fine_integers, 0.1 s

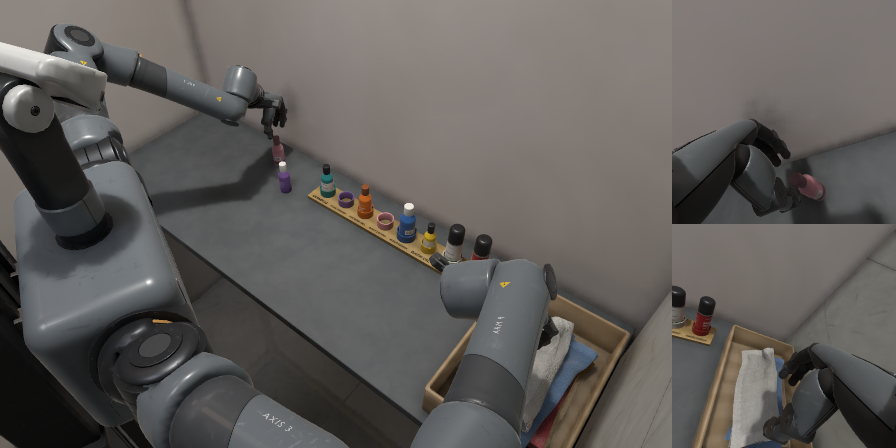R 567 -259 207, -1 -2 -100, 99 -11 -1, 58, tips 17 9 124, 27 84 125, 6 84 125, -16 84 121. L 493 577 126, -1 1 -100, -73 -68 0, 40, tips 17 -18 124, 26 -75 125, 6 -75 125, -15 -75 121. Base. Camera 150 -534 933, 29 63 -72, 89 -46 -4
56734,-25939,20673,23341,20890,-314,5783,1666,936,12410,2689,8351,12502,560,8388,12481,-1590,8394,12131,49267,57736,12642,-28774,12474,137,4045,1657,-1815,12381,2612,-7526,12460,560,-7495,12477,-1514,-7536,12053,0,0,0

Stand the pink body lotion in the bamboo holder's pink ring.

56739,-25929,20672,23341,20890,-317,5798,1676,993,12408,2685,8337,12501,560,8369,12483,-1588,8378,12131,49282,57729,11525,-28779,12636,58,4043,1670,-1838,12381,2665,-7527,12459,560,-7507,12477,-1510,-7487,12048,1,1,1
